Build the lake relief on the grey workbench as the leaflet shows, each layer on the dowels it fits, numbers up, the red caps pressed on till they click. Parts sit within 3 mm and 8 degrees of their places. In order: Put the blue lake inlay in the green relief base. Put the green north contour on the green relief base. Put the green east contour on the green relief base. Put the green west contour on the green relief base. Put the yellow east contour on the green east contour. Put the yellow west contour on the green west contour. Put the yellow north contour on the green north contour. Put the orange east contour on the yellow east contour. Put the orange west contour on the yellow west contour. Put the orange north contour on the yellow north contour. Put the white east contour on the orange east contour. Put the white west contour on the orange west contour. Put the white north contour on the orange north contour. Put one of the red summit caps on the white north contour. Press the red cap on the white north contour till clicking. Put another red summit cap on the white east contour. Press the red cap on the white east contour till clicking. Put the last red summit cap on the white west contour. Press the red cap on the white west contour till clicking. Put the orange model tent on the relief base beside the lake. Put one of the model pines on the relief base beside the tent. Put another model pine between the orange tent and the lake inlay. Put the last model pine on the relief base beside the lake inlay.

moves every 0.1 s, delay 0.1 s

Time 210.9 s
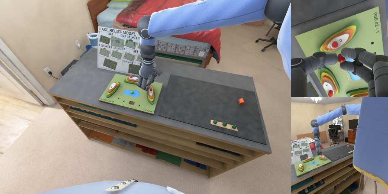C551 R501655394501600499435500424004t500486658i515512660m485512660e592529355

R442499506501515500500e443496509
R442498507501515500500e447504507
R442500507501515500500
R442501507501515500500
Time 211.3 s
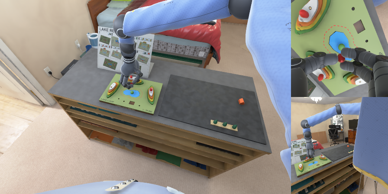C551 R477655398501600499419500441004t500486658i515512660m485512660e569529359

R443503507501515500500
R445505506501515501500
R456509504501512501500e459517499
R475512502501507500500e474514499
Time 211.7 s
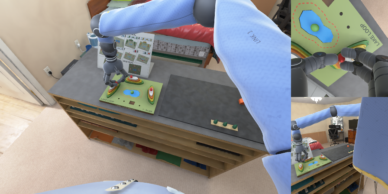C552 R456656401501600499409500458004t500486658i515512660m485512660e546536360

R490510500501503500500e487509499
hold
R501499500
hold
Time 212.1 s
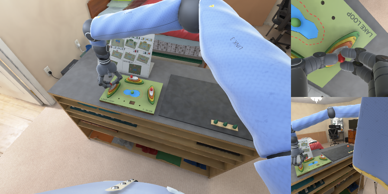C552 R446661402501600500406501467004t500486658i515512660m485512660e539539360

hold
hold
hold
R501499498
hold
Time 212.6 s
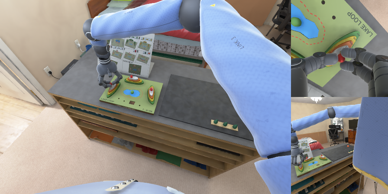C552 R446660402500600500406500466004t500486658i515512660m485512660e539539360

R501499499
hold
hold
R499500498499500502500
R499501498497500504500
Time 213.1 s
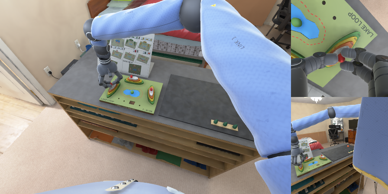C552 R446661402500600500406500466004t500486658i515512660m485512660e539539360

R500502498497500504500t500502500i500497498
R500502499499500502500
R500503499
R499503498
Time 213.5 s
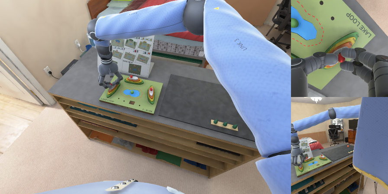C552 R446662402496600497406495467003t500486659i515512660m485512660e542541360

R499503498
R500502499
R500503499
R500503499
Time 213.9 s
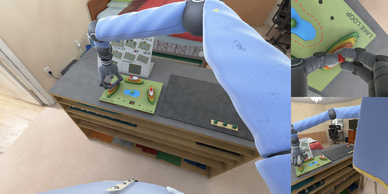C551 R446663402496600497406495467003t500486659i515512660m485512660e542542360

hold
hold
Rt500502498i500498499m500498499
Rt500500499i500501500m500500499
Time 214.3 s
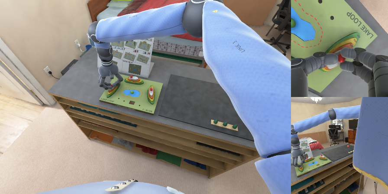C551 R446664402496600497406495467003t500486659i515511659m485512660e542543360

Rt500495500i500506501m500505500
Rt500492501i500508500m500508500
R500499499i500508500m500508500
Rt500496500
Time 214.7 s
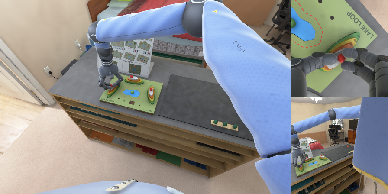C552 R446664402496600497406495467012t500482659i515516660m485516660e542543360

hold
hold
R500498499
R500493499
R499487499
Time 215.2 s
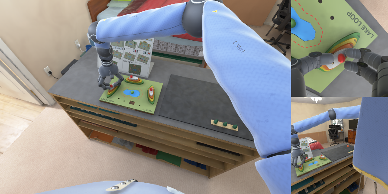C552 R446664402496600497406495467020t500478658i515521660m485521660e542543360

R498483498
R495484497i500499500
R489490495
R484497494
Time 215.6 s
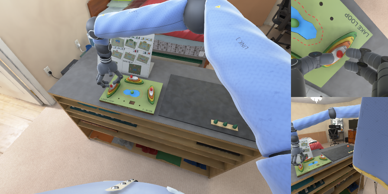C551 R445659402496600497406495467021t500478659i515521660m485521660e542540360

R487502495
R494505497
R500506499
R501507499
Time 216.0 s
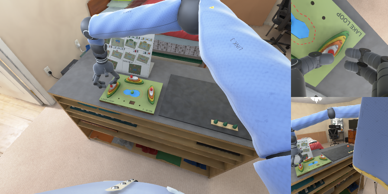C551 R441659400496600497406495467020t500478658i515520660m485521660e538541360

R500509499
R500510499t500499503
Rt500498504
R498508498t500497506
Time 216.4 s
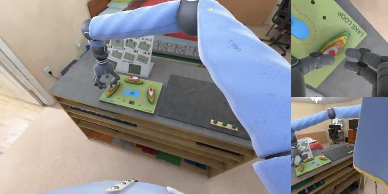C551 R441661401496600498406496467017t500480654i515520660m485521660e537542360

Rt500495507
hold
Rt500494508
Rt500493509
R498506498t500491509i500502500m500501500
R500499498t500490510
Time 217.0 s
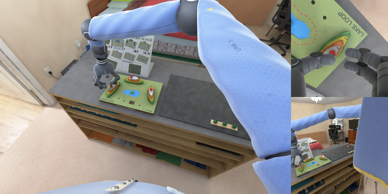C551 R441660401497600498406496467017t500480655i515520660m485521660e537542361

R505490498t500490509
R524486496499502501500t500490507e527488502
R543485494500504501500e547487503
R555488493500504500500t500503496e557488502
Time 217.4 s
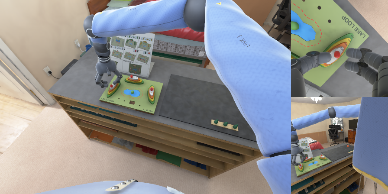C552 R448656399497600497405496468029t500470665i515522660m485522660e543538360

R558492493500504500500t500506494e552481499
R557497493500504500500t500506495e549482497
R555498494499504500500e551488495
R556499493499504499500
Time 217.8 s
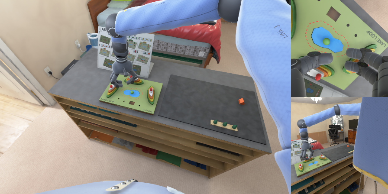C551 R471655397496600499404496474024t500475659i515522660m485522660e565531360

R556499494499504499500
R556498494500504499500
R555499494500504499500e550497488
R555499494500504499500e546498487
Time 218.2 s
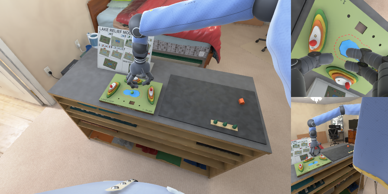C552 R495654394496600499402496480023t500476659i515522660m485522660e587529356

R555499494499504499500e546498485
R555499494499504499500e547499483
R554499494500504499500e544499482
R555499493500504499500e544499480
